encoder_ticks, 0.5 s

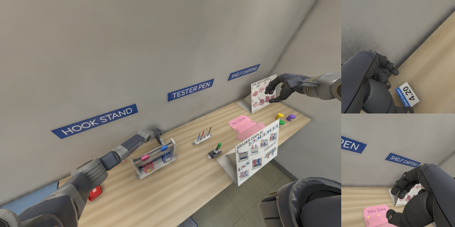R joints 97 88 -59 111 74 -69 28, 453 -443 553, 32 -7 -94, 91 -23 33, 27, tips 16 26 124, 23 67 126, 7 67 125, -10 40 66, -21 39 59. L joints 15 44 -75 44 41 -28 42, 604 31 62, -7 -34 -94, -100 3 6, 42, tips 15 -8 124, 15 -86 126, 6 -43 75, -10 -41 66, -22 -39 60. Torso joints 787. Base. Camera 114 -8 830, 70 -6 -71, -8 -100 0
3150,3054,1373,3306,2887,1268,2367,27,16,26,124,23,67,126,7,67,125,-10,40,66,-21,39,59,2215,2546,1190,2544,2514,1728,2528,42,15,-8,124,15,-86,126,6,-43,75,-10,-41,66,-22,-39,60,787,0,0,2048

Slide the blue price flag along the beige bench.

3150,3054,1372,3305,2887,1268,2367,26,16,25,124,23,67,126,7,68,125,-10,40,65,-22,39,59,2180,2540,1198,2484,2541,1770,2503,42,15,-8,124,15,-86,126,6,-43,75,-10,-41,66,-21,-39,59,787,0,0,2048
